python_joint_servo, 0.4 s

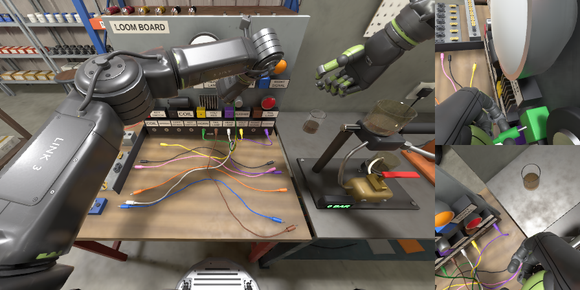R joints 104 61 -68 98 -76 95 -63, 475 -237 348, 8 81 -58, 45 -55 -71, 11, tips 18 28 106, 17 65 108, 6 44 74, -10 40 66, -21 39 60. L joints 105 -7 -94 59 -111 98 -7, 615 -56 247, 63 -28 -72, 0 -93 36, 1, tips 18 -34 107, 18 -56 108, 6 -45 62, -11 -43 55, -22 -42 51. Torso joints 422. Base. Head 0 47. Camera 103 -3 530, 68 0 -73, 0 -100 0
right.servo_j([1.814, 1.069, -1.182, 1.718, -1.330, 1.661, -1.098])
right.gripper.move(0.011)
right.move_thumb(0.018, 0.028, 0.106)
right.move_index(0.017, 0.065, 0.108)
right.move_middle(0.006, 0.044, 0.074)
right.move_ring(-0.010, 0.040, 0.066)
right.move_little(-0.021, 0.039, 0.060)
left.servo_j([1.836, -0.127, -1.647, 1.030, -1.938, 1.711, -0.130])
left.gripper.move(0.001)
left.move_thumb(0.018, -0.034, 0.107)
left.move_index(0.018, -0.056, 0.108)
left.move_middle(0.006, -0.045, 0.062)
left.move_ring(-0.011, -0.043, 0.055)
left.move_little(-0.022, -0.042, 0.051)
torso.move(0.422)
base.move(0.000, 0.000, 0.000)
head.move(0.000, 0.822)

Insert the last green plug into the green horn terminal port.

right.move_index(0.017, 0.065, 0.107)
left.servo_j([1.850, -0.122, -1.640, 1.028, -1.931, 1.718, -0.141])
left.gripper.move(0.000)
left.move_thumb(0.019, -0.041, 0.104)
left.move_index(0.020, -0.048, 0.104)
left.move_ring(-0.011, -0.044, 0.055)
left.move_little(-0.021, -0.042, 0.051)
head.move(0.002, 0.821)
